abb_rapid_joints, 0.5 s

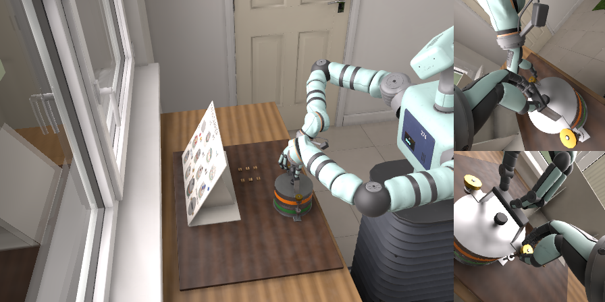R joints 70 70 -74 129 65 -81 102, 453 -182 928, 0 0 -100, 99 11 0, 16, tips 9 25 104, 20 50 104, 5 57 105. L joints 90 29 -75 85 119 -62 -9, 460 -92 978, 0 0 -100, 5 100 0, 17, tips 13 -26 105, 20 -55 106, 6 -55 106. Torso joints 256. Base. Camera 817 1013 1954, -8 -79 -61, -99 14 -4
T_ROB_R: MoveAbsJ [69.8,69.7,-74.2,128.8,64.9,-81.0,102.2], vmax, fine, tool0;
T_ROB_R: g_MoveTo 15.6;
T_ROB_R: Set_thumb [9.3,25.2,103.8];
T_ROB_R: Set_index [20.1,49.7,104.1];
T_ROB_R: Set_middle [5.4,57.0,105.2];
T_ROB_L: MoveAbsJ [89.8,29.5,-74.6,84.6,118.7,-61.6,-8.5], vmax, fine, tool0;
T_ROB_L: g_MoveTo 16.7;
T_ROB_L: Set_thumb [12.9,-25.8,104.8];
T_ROB_L: Set_index [19.9,-55.5,105.6];
T_ROB_L: Set_middle [6.1,-54.6,105.6];
Set_torso [255.5];
Set_base [0.0,0.0,0.0];

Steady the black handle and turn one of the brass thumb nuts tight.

T_ROB_R: MoveAbsJ [72.5,64.4,-75.7,128.0,71.9,-99.9,127.5], vmax, fine, tool0;
T_ROB_R: g_MoveTo 0.5;
T_ROB_R: Set_thumb [15.9,52.5,92.9];
T_ROB_R: Set_index [18.3,38.7,100.4];
T_ROB_R: Set_middle [4.4,37.1,97.2];
T_ROB_L: MoveAbsJ [88.8,29.1,-75.0,84.4,117.8,-60.9,-9.0], vmax, fine, tool0;
T_ROB_L: g_MoveTo 20.7;
T_ROB_L: Set_thumb [14.9,-21.0,105.7];
T_ROB_L: Set_index [19.9,-54.7,105.9];
T_ROB_L: Set_middle [4.9,-53.6,105.6];
Set_base [-0.1,0.0,0.0];
